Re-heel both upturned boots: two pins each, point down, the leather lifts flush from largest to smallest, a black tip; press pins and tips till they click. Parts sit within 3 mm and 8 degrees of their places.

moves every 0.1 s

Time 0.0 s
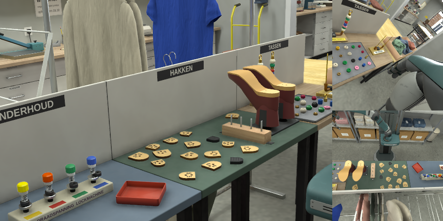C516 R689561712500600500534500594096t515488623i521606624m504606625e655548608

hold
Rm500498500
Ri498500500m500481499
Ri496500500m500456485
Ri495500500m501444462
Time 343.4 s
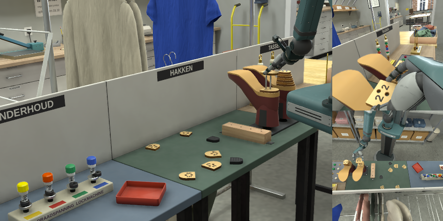C516 R603596711438567542556500583038t515510625i515582626m507544567e629487622

hold
hold
R500501501499501501500t502504500
R500502501498501502500
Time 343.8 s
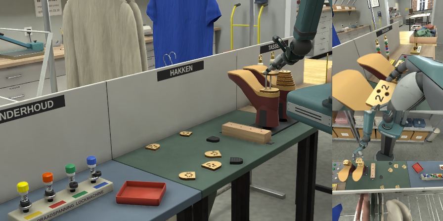C516 R603597711438567542557501582038t515510625i515582626m507544567e629487622

R501503501497502502500
R501503501497502503500
R500504500498502502500
R500506500
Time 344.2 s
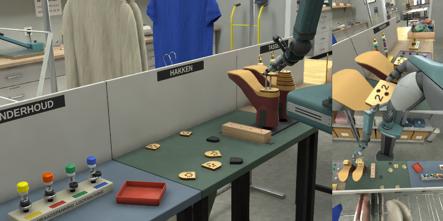C516 R603598711437566541559506581038t517510625i515582626m507544567e628487623

R500507500
R500506500t499504500
R500504500500500500500
hold
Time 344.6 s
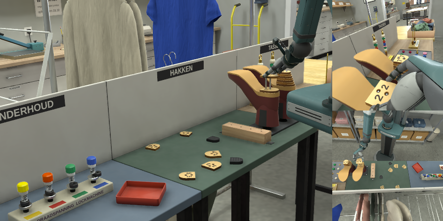C516 R603600711437566541559506581038t516510625i515582626m507544567e628489624

hold
hold
Rt500502500i500498500
R500498500t501500500i500501500
R500493500t500498500i500502500
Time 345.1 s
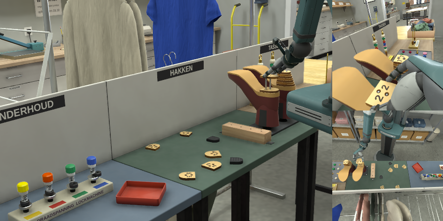C516 R603600711437566541559506581039t516509625i515583626m507544567e628488624

R500489500t500497500i500503500
R501492500t500498500i500504500m500500501
R501497500t499499500i500503500m500499504
Rm500499505
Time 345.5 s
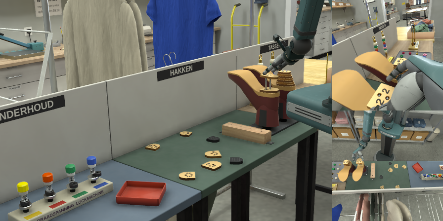C516 R603597712437566541559506581042t516507625i515586626m506544569e629487622

Rm500500505
Rt499505500i500496500m500500504
R499500500499498497500t500510500i500489500
R499499501497496494500t500510500
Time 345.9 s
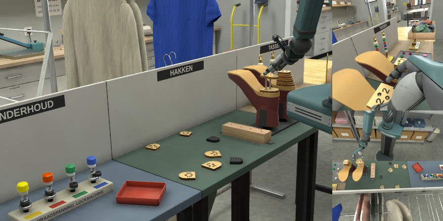C516 R603597711438568539558505582033t515513625i515580626m506543574e629487622

R498499501496493489500t500509500i500490500
R498499501495490486500t500498500i500498500
R498499501496489486500t500507499i501490498m500500499
R498499501497491489500t500503500i500498500m499500500
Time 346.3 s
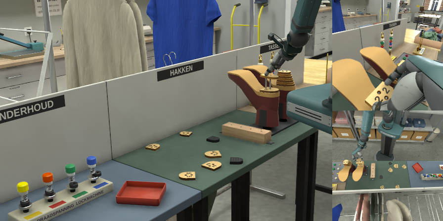C516 R602597711448581526546501589023t515519625i515571625m507543574e629485620

R498499501499495494500t501508499i501491499m500500499
Rt501516496i502485496m500500497
R500500500500500500500t500501500i500502500m500500501
R501502500t499499500
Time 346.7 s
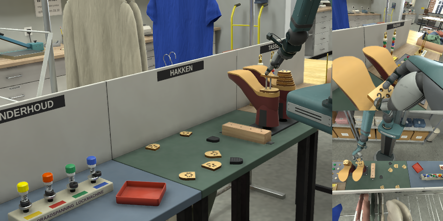C516 R602597711450583524543500590015t516524624i516564624m506543573e629485619

R501508501
R500515501t499498501
R500519500t499499500
R500521500t499500500i499502500
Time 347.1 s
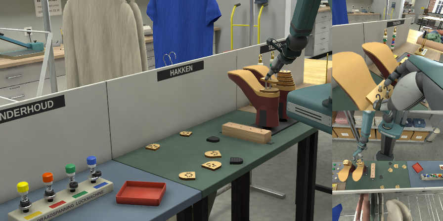C516 R602603711450583525544500590021t515520625i516570625m506543575e628488623

R500522500
R500522500i499503501
R501519500t499501500
R501514500i499503501
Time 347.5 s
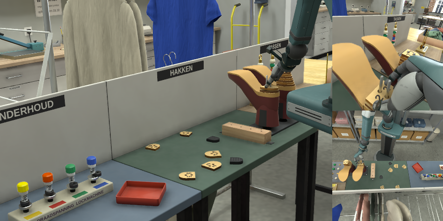C516 R602610712450583525544499590023t515519625i515571626m506543575e627492628

R501509500t499502500
Ri499503500
R500507500t499504499
Rt499505499i498504500
R499505500t499499499i498511500
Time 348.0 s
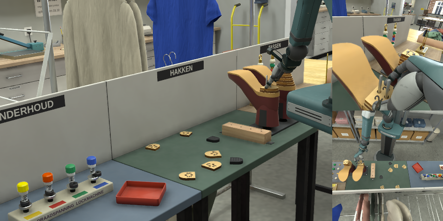C516 R602611711450583526543498590024t516518625i516571625m506543575e627493629

R500496500t498485499i497525499
R500485500t498481499i497530498
R499469500t500485500i499520498
R496461495499499500500t501494500i501502500
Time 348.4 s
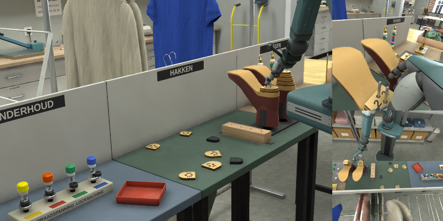C516 R603607712450583525544500590050t514505624i513596624m506543575e628489624

R486470481498493496500i501494501
R474486467497487493500i501493501
R467504459497484492500i501496501
R465516456498483492500
